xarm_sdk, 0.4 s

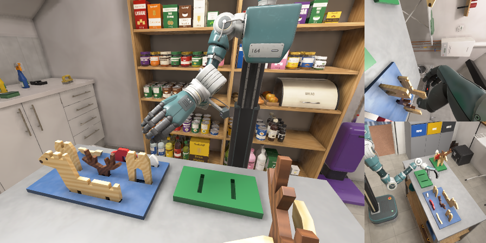R 588 -294 203, 10 -73 -68, 99 5 10, 45, tips 15 17 124, 21 77 125, 4 77 125, -12 78 122, -27 80 109. Base. Camera 959 -106 425, -87 -27 -41, -29 96 0
arm.set_servo_cartesian([588.4, -293.5, 203.2, 172.0, 46.6, 87.1])
arm.set_gripper_position(403)
arm.move_thumb(14.6, 16.5, 124.1)
arm.move_index(21.0, 76.8, 125.1)
arm.move_middle(4.1, 77.2, 124.8)
arm.move_ring(-12.4, 78.1, 121.7)
arm.move_little(-27.1, 80.0, 109.4)
base.move(0.0, 0.0, 0.0)

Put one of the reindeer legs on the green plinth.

arm.set_servo_cartesian([596.1, -336.3, 215.3, 179.1, 49.7, 93.2])
arm.set_gripper_position(405)
arm.move_thumb(14.5, 16.1, 124.3)
arm.move_index(21.0, 77.0, 125.1)
arm.move_middle(4.0, 76.5, 124.2)
arm.move_ring(-12.5, 77.9, 121.7)
arm.move_little(-27.0, 79.9, 109.5)
base.move(0.0, 0.1, 0.0)
